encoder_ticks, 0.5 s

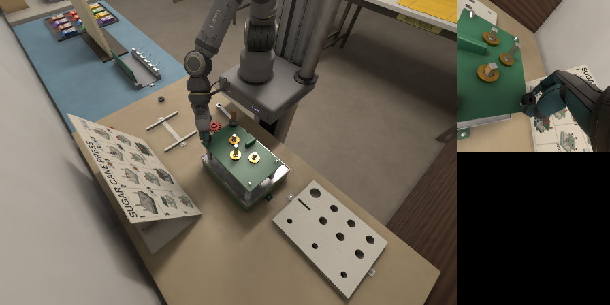R joints -42 10 -38 132 -106 -29 78, 421 115 187, 0 0 -100, 71 71 0, 14, tips 13 20 104, 12 56 105, 5 38 52. Torso joints 576. Base. Camera 654 456 718, -38 -40 -83, -71 70 -1
1565,2166,1618,3546,843,1716,2935,14,13,20,104,12,56,105,5,38,52,576,0,0,2048

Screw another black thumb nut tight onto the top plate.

1569,2174,1622,3546,859,1714,2918,1,15,34,100,15,42,102,5,38,52,576,0,0,2048
